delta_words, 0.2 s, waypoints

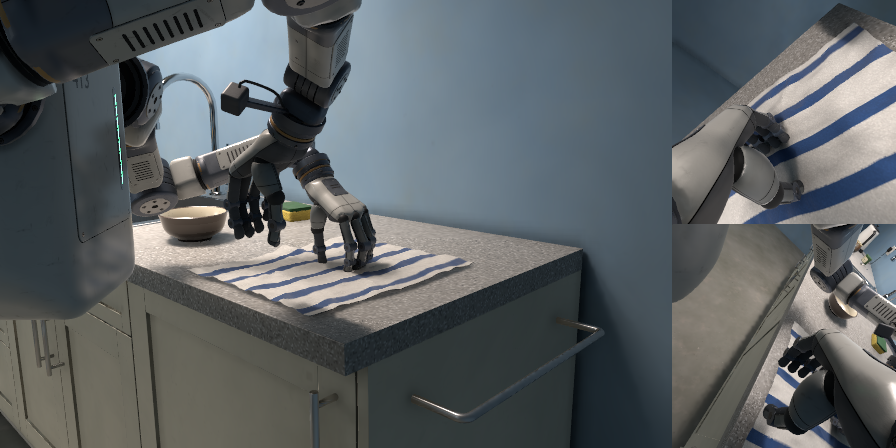R -104 163 766, 0 100 0, -70 0 72, 50, tips 15 14 124, 21 79 125, 4 80 125, -12 80 122, -28 82 110. L -4 257 965, 0 100 1, -70 0 71, 50, tips 15 -15 125, 21 -80 125, 4 -80 125, -12 -80 122, -28 -82 110. Camera 1182, 0 20 98, 100 2 0

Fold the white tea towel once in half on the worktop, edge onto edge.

R right 0 open 1t500500500i500500500r500500500l500500500 L right 12 down 2 near 25 ccw 1 open 1t500501499i500499500m500498500r500500500l500500500
